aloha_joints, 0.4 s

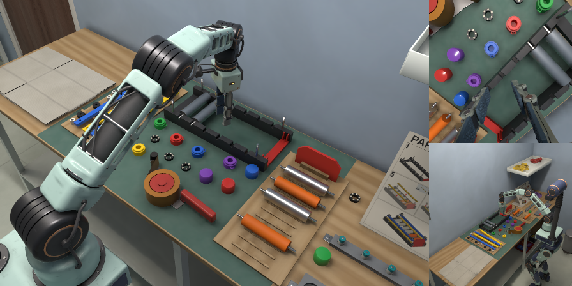R joints 9 51 26 65 -21 68 47, 656 54 152, 1 1 -100, 52 85 1, 47. Torso joints 370. Base. Camera -99 -469 924, 57 42 -70, 61 -79 2
[0.151, 0.884, 0.447, 1.134, -0.362, 1.191, 0.826, 0.34, 0.370, 0.000, 0.000, 0.000]

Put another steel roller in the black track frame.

[0.293, 0.794, 0.399, 1.290, -0.303, 1.118, 0.976, 0.34, 0.370, 0.000, 0.000, 0.000]
